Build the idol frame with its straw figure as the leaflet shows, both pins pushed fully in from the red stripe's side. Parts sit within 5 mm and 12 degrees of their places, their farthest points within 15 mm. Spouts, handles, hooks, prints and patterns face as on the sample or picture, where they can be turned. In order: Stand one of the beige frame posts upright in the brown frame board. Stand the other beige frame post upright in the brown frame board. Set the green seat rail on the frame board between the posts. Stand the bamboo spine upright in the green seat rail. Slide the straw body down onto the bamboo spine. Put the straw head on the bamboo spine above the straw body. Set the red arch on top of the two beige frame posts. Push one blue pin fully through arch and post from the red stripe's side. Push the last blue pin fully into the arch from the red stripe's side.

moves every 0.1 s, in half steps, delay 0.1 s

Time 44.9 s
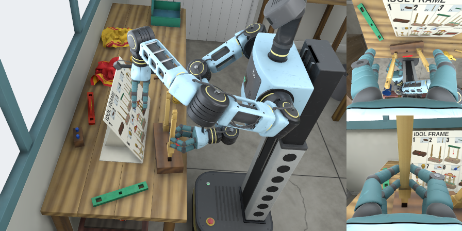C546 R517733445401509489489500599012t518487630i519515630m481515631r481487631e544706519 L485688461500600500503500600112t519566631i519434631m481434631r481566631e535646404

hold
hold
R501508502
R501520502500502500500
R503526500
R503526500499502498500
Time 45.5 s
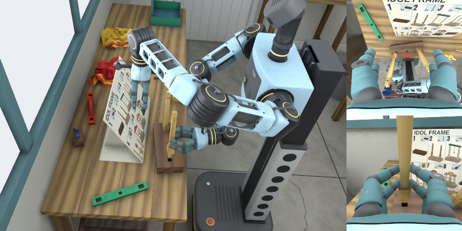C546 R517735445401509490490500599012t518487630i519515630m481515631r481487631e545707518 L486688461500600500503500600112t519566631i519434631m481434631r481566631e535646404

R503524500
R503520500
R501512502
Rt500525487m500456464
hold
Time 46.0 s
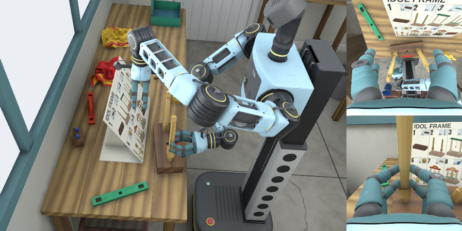C546 R517739445401509491490500600012t518487630i519515630m481515631r481487631e546709517 L486688461500600500503500600112t519566631i519434631m481434631r481566631e535646404

hold
R501510502
R501518502
R503528500
R501532502
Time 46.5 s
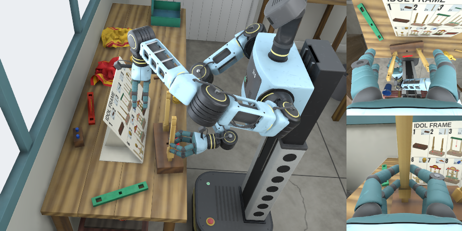C546 R517741445401509490490500600012t518486630i519515630m481515631r481487631e547710517 L486688461500600500503500600112t519566631i519434631m481434631r481566631e535646404

R501536502t500529482i500458469m500457468
R500538500
R500540500
R500538500
R501530502
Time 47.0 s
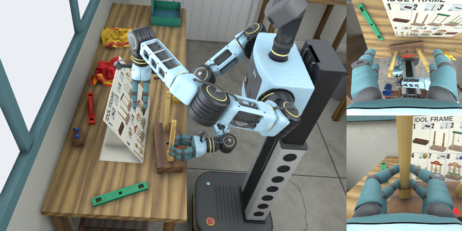C546 R517746445401508491491500600012t519487630i519515630m481515631r481487631e549712517 L486688461500600500503500600112t519566631i519434631m481434631r481566631e535646405

hold
R501506502
R501498502
R501496502
hold
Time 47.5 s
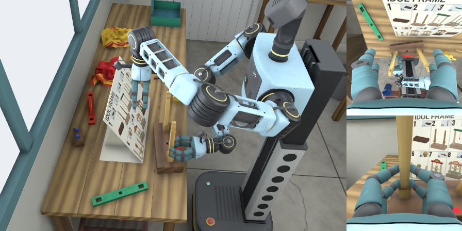C546 R517747445401509490490500600012t519487630i519515630m481515631r481487631e549712517 L486689461500600500503500600112t519566631i519434631m481434631r481566631e535646405

hold
R503498500
hold
Rt500522488i500466479m500465478r500534478 L503500500t500494500i500506500m500506500r500494500
Rt500508497i500487495m500487495r500513495 L502506493500498500500t500488500i500512500m500512500r500488500
Rt500499500i500501500m500501500r500499500 L499514480499496498500t500488500i500512500m500512500r500488500
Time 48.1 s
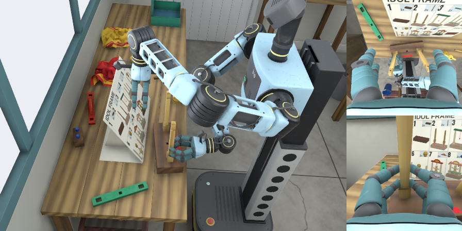C546 R517747445401510491490500600012t518487630i519515630m481515631r481487631e549712517 L485688461500600500503500600112t519565631i519435631m481435631r481565631e535646404

Rt500497500i500503500m500503500r500497500 L494532451496488498500t500489500i500511500m500511500r500489500
Rt500495500i500504500m500504500r500495500 L490552423495480497500t500489500i500511500m500511500r500489500
Rt500488501i500510500m500510500r500487500 L486572399493474498500t500489500i500511500m500511500r500489500
R503498500i500510500r500489500 L486586386493470498500t500489500i500511500m500511500r500489500
R511498501t500493501i500506500m500506500r500492500 L484596384496472498500t500489500i500511500m500511500r500489500
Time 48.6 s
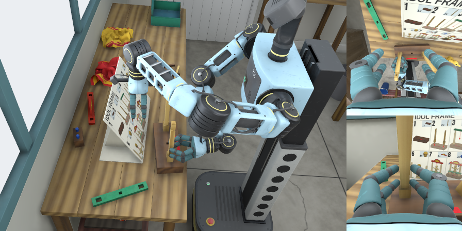C546 R517747445401510490490500600024t518480630i519521631m481521631r481481631e549712517 L484697449502600497492503600078t519546631i519452631m481452631r481548631e536650396

R525498506 L485604389497472500500t500490500i500511500m500511500r500489500
R556498519500500497500 L483612399498476501500t500495500i500504500m500504500r500496500
R578500537501500492500e514530527 L483620408498478501500t500497500i500505500m500505500r500495500
R573510578502498478500e501530571 L483626421500480503500t500496499i500505499m500505499r500495499
R549522615503496462500e480510613 L483632431502482506500t500487497i500519496m500519496r500481496e507550479
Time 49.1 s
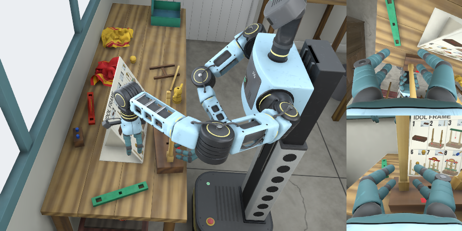C546 R525747447401512490490500599037t518473631i519527631m481527631r481473631e550714518 L479721425503600496473504596055t519534631i519464632m481464632r481537631e540661383

R519530641503498446500e468484646 L481632444504486505500t500495499i500507499m500507499r500493499
R498530651502502435500e476470668 L482630458505490506500t500503500i500498500m500498500r500502500
R485524653498508427500e485448676 L486614470504494505500t500507502
R479512653495516427500e486414668 L491596479502496506500
R475492651489528429500e493386654 L497568490
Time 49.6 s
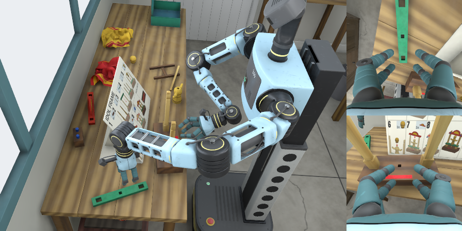C546 R530754476414550489489503599037t518473631i519527631m481527631r481473631e545712549 L475749412502600499463501593045t519531631i519470630m481470630r481530630e540672381

R471470646485542433500e519388649 L499546496t500501500
R469440635479552442500 L500526500
R468416623478558453500
R468398613474560467500 L503502503500500500500
R466388604472560478500
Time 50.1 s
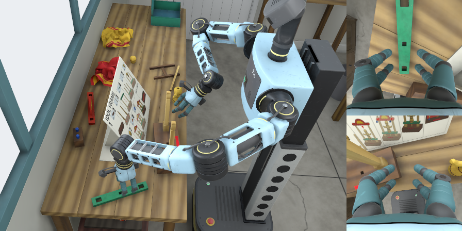C546 R524747506445583501522514597037t518473631i519527631m481527631r481473631e550690581 L474760411500600500462500592050t519533631i519467631m481467631r481533631e540677382

R465384600473560488500
R464382598472560494500
R462384600472558500500
R460386601468558505500
R459390605466558509500
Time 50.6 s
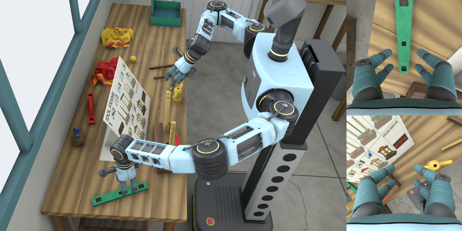C546 R516722529455589504562528573037t518473631i519527631m481527631r481473631e567676598 L474760411500600500462500592050t519533631i519467631m481467631r481533631e540677382

R458394608466560512500
R457400609467556513500 L502500499
R458406608468552515500 L502500499
R461420598473542514500
R467434583479534512500
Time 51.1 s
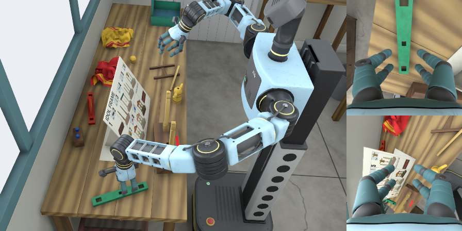C546 R506700552449586501582548531037t518473631i519527631m481527631r481473631e585670605 L474760411500600500462500592050t519533631i519467631m481467631r481533631e540677382

R478456559488522507500
R486474534494512505500
R494488515
hold
R503498500
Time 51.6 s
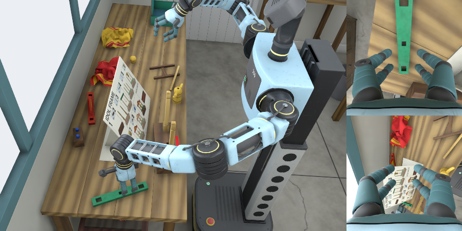C546 R501690564445584501583554512037t518473631i519527631m481527631r481473631e590669606 L474760411500600500462500592050t519533631i519467631m481467631r481533631e540677382

hold
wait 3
R503500497
R502500496 L504498499
hold
hold
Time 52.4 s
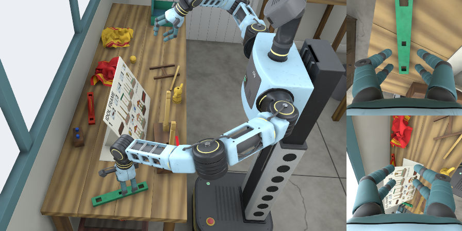C546 R501690564445583501583555512037t518473631i519527631m481527631r481473631e590669606 L474760411500600500462500592050t519533631i519467631m481467631r481533631e540677382

hold
L502504499t500499500
L500514497t500491498i500513498m500513498r500487498
L500530497t500496500i500503501m500503501r500497501
L499544496t500487497i500520496m500520496r500480496
L500548497t500502501i500497501m500497501r500503501
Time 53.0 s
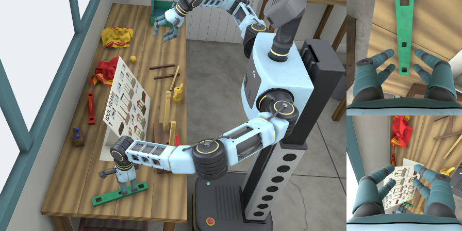C546 R501690564445583501583555512037t518473631i519527631m481527631r481473631e590669606 L474762411500600500462500592038t519528630i519474630m481474630r481526630e539678383

L502544499
L502530499
L503518500
hold
hold
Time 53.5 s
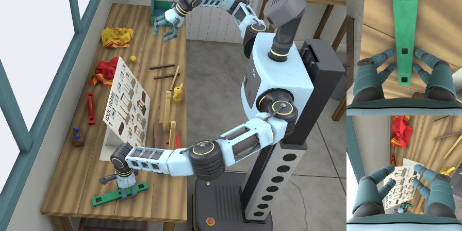C546 R501690564445583501583555512037t518473631i519527631m481527631r481473631e590669606 L474771410500600500462500592042t519529631i519472631m481472631r481528631e538683385

hold
Lt500495500i500505500m500505500r500495500
L502496499
Lt500495500i500505500m500505500r500495500
Lt500495500i500505500m500505500r500495500
Lt500495500i500505500m500505500r500495500
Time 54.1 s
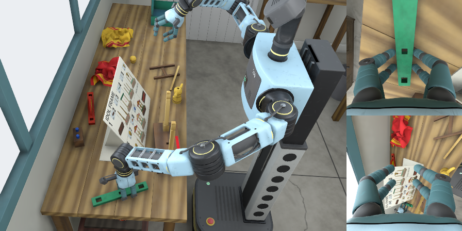C546 R501690564445583501583555512037t518473631i519527631m481527631r481473631e590669606 L474771411500600500462500592034t519525631i519475631m481475631r481525631e538683385

Lt500499500i500501500m500501500r500499500
Lt500488495i500519493m500519493r500481493
Lt500476489i500536482m500536482r500464482
L503490500t500468483i500546470m500546470r500454470
L504474499501498502500r500456471
L508438504501496502500i500546470m500545470
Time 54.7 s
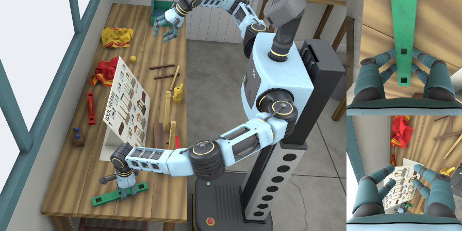C546 R501690564445583501583555512037t518473631i519527631m481527631r481473631e590669606 L474771411500600500462500592027t519521630i519478631m481478631r481521630e538682385

L513406510503490500500t500471485
L526378523503472497500
L537366537505454496500
L546362551506440495500
L550364560505432493500e517440483
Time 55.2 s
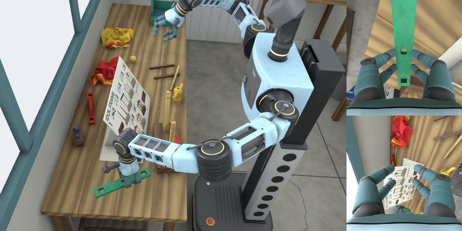C546 R501690564445583501583555512037t518473631i519527631m481527631r481473631e590669606 L477751414500600502449498586026t519520630i519478631m481478631r481521630e542673378

L552368568505430493500e511442494
L554372574502432493500e507446502
L555376579502434493500e500446513
L556382583501434494500
L558388592499434496500
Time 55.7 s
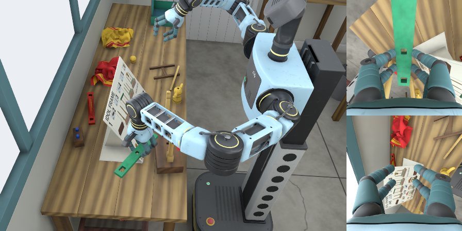C546 R501690564445583501583555512037t518473631i519527631m481527631r481473631e590670606 L488722429501600505413498550026t519520630i519478631m481478631r481521630e545660376

L562398596496434495500
L562416596495436497500
L560436588493442498500
L553456573494454499500
L545474556497468500500
